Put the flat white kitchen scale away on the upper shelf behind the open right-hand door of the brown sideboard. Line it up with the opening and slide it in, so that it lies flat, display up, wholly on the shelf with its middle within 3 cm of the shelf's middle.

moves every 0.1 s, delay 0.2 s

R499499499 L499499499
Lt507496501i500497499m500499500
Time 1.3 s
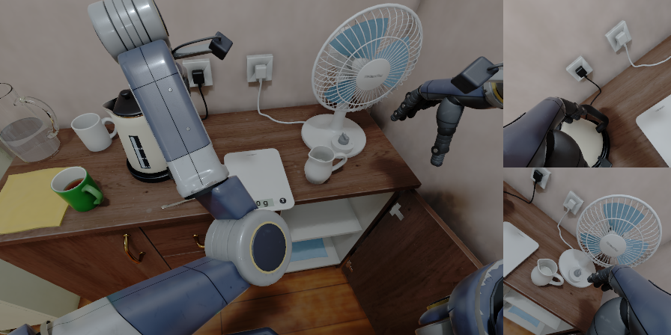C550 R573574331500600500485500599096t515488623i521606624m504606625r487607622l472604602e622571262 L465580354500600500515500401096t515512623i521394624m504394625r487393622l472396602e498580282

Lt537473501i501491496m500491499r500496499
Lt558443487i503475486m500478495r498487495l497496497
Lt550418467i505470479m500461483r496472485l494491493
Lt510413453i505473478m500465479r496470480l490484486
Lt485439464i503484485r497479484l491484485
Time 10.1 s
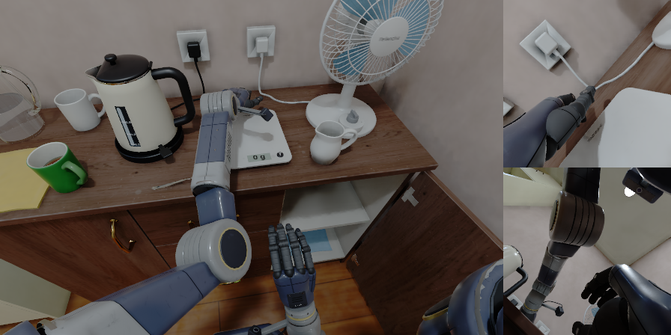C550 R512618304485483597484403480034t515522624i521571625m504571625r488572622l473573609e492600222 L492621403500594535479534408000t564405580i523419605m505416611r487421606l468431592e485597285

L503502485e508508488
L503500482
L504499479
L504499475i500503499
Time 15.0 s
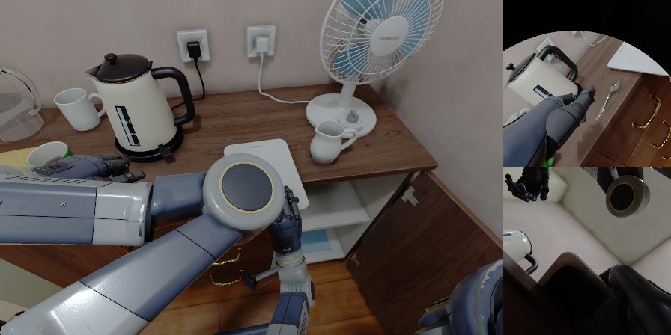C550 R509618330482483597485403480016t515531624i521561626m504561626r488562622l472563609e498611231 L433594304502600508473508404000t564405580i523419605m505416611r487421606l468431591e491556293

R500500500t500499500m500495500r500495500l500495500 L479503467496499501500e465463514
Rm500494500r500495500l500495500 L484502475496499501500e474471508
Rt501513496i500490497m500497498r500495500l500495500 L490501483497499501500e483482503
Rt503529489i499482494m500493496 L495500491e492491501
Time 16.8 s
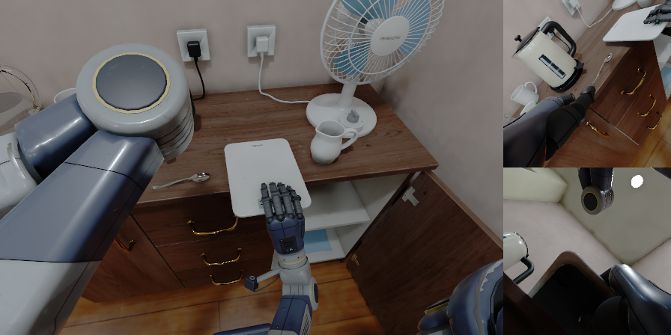C550 R510611326482484597484403481008t517534624i523558626m505555625r488553622l472553609e495605225 L421596285500600501477501403000t564405580i523419605m505416611r487421606l468431591e473537299

R510495457502501500500e488477492
R512499456e489481497
R517501459501501501500e494489499
R524502465e499499500
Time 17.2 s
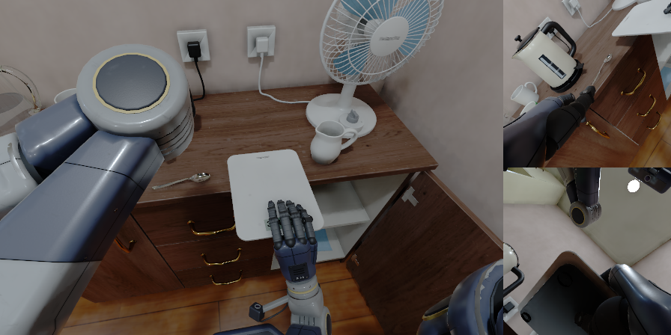C550 R514608308484484597483403481008t517534624i523558626m505555625r488553622l472553609e490596220 L421596285500600501477501403000t564405580i523419605m505416611r487421606l468431591e473537300

R532504474t502540478i497474487m500489494
R540507484502501500500
R543512492
R544517498e527535505
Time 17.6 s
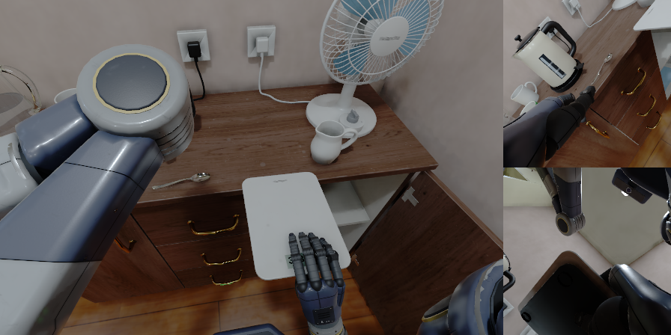C550 R525610294484484597484403481007t517535624i521558626m504555625r488552622l472553609e493599220 L421596285500600501477501403000t564405580i523419605m505416611r487421606l468431592e473537300

R544520503e532536505
R543522506
R543523507
R543524507
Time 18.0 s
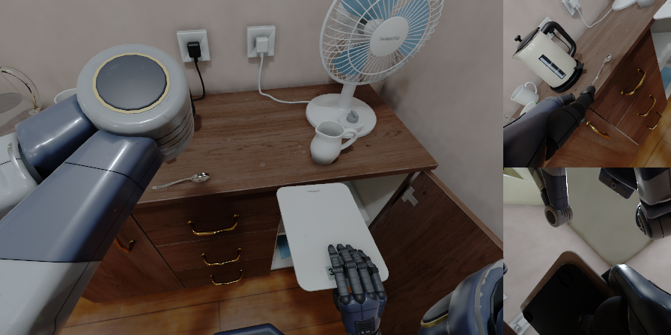C550 R544618294484483597484403480007t516535624i520558626m503555625r488552622l472553609e506614223 L421596285500600501477501403000t564405580i523419605m505416611r487421606l468431591e473537300

R542524506
R541523506i499473487m501490495r501494497
R538521505500500500500e536519516
R534518504e537514506
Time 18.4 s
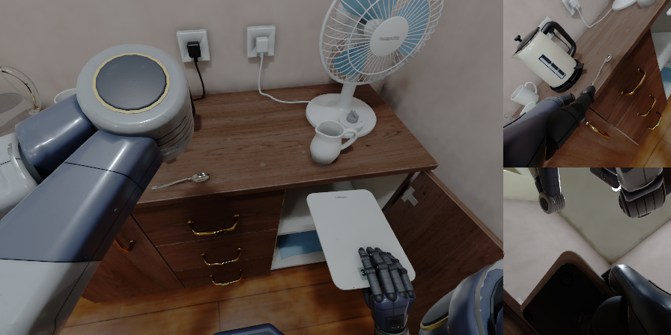C550 R563629297485483597484403480007t516535624i520558626m503555625r488552622l472553609e521627231 L421596285500600501477501403000t564405580i523419605m505416611r487421606l468431591e473537300

R525513504e530509500
R516508503e520505499
R508503501e511502499
Re504501499
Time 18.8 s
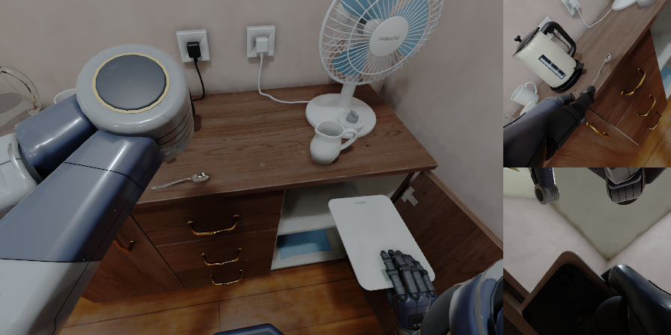C550 R576637299484483597484403480007t517535624i521558626m503555625r488552622l472553609e534631233 L421596285500600501477501403000t564405580i523419605m505416611r487421606l468431591e473537300

Rt501540479 L499500499
hold
hold
hold
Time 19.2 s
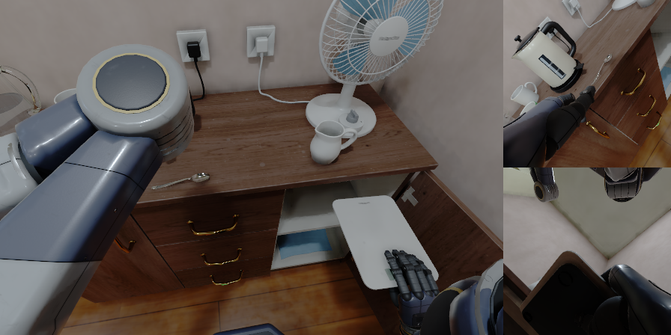C550 R577638299485483597484403481007t516534624i521558626m503555625r488552622l472553609e535631233 L421596285500600501477501403000t564405580i523419605m505416611r487421606l468431591e473537300

R500499499502500500500
R499498498
hold
hold
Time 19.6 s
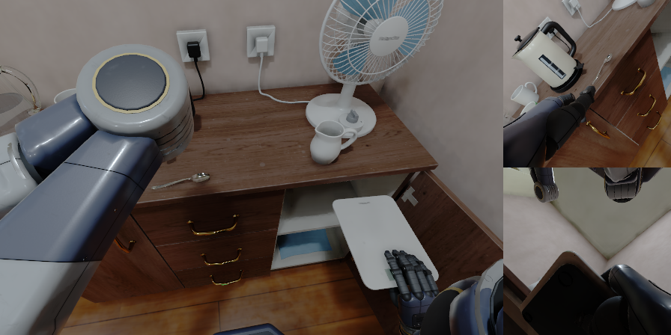C550 R577637299485482597484403480007t516534624i521558626m503555625r488552622l472553609e535631233 L421596285500600501477501403000t564405580i523419605m505416611r487421606l468431591e473537300

hold
R500500500 L500501499
R500504500m501491496e500505500 L500505499e501506500
R500509499e500510499 L499510499e501511500
R500513499e499515499 L499514499e501515500
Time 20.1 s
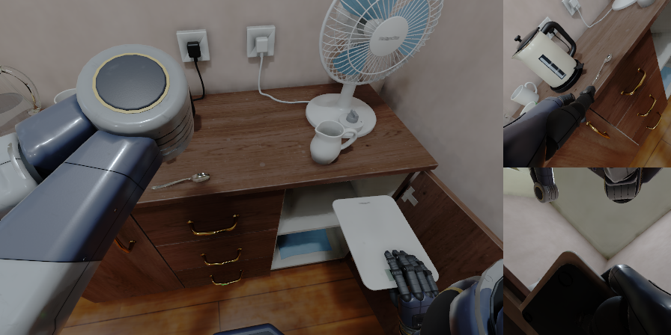C550 R577638299485482597484403480007t516535624i521558626m503555625r488552622l472553609e535632233 L421596285500600501477501403000t564405580i523419605m505416611r487421606l468431591e473538300

R500516499e499518499 L499517499e501519500
R500520499e500521500 L500521499e501522500
R500524499e501522502 L500525499e500523501
R500525500e501522503 L500526499e500523501
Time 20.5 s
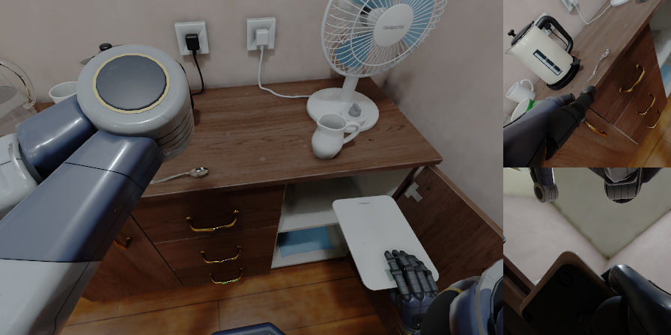C550 R577637299485482597484403480007t516535624i521558626m503555626r488552622l472553609e535633233 L421596285500600501477501403000t564405580i523419605m505416611r487421606l468431592e473539300

R500523500e501521502 L500524499e500523501
R499520499e500521500 L499521499e500522500
R499519499t500540479e499521500 L499520498500500500500e501521500
R500521499e500521501 L500521499e501522500
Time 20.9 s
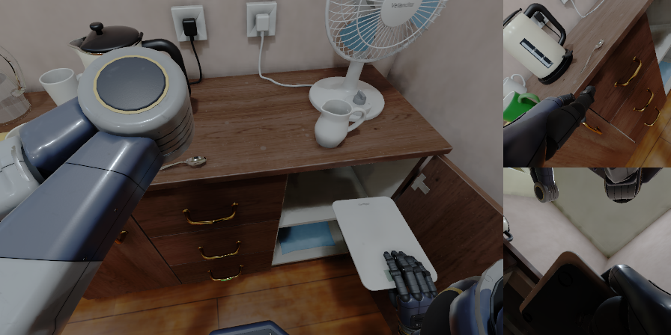C550 R577639299485482597484403480007t516535624i521558626m504555626r488552622l472553609e535633233 L421598285500600501477501403000t564405580i523419605m505416611r487421606l468431591e472539300

R500521499e500521501 L500522499e501522500
R500520499e500521501 L500522499e500522500
R500520499e500521501 L500521499e500522500
R500521500e500521501 L500521499e501522500
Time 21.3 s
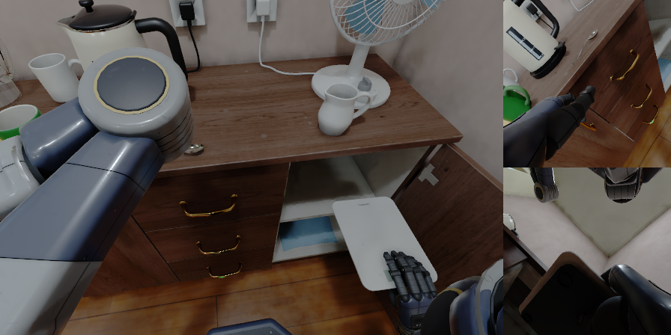C550 R577639299485482597484403480008t516534624i521558626m503555626r488553622l472553609e535633233 L421597285500600500477500403000t564405580i523419605m505416611r487421606l468431591e473539300

R500521500e500521501 L499521499e500521500
R500520499e499521501 L499521499e500521500
R500519499e499521500 L500521499e501522500
R499520499e499521501 L500521499e501522500
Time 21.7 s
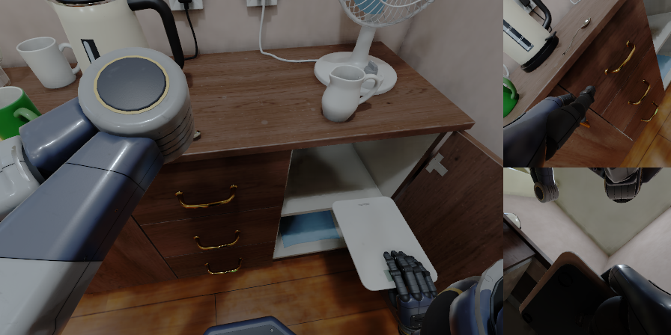C550 R577639299485482597484403480008t516534624i521558626m503555626r488553622l472553609e535633233 L421597285500600500477500403000t564405580i523419605m505416611r487421606l468431591e472539300

R499521500e500521501 L500522499e500522500
R500521500e500521501 L499522499e500522500
R500519499e499521500 L499520499e501522500
R500520499e499521500 L500520499e501522500
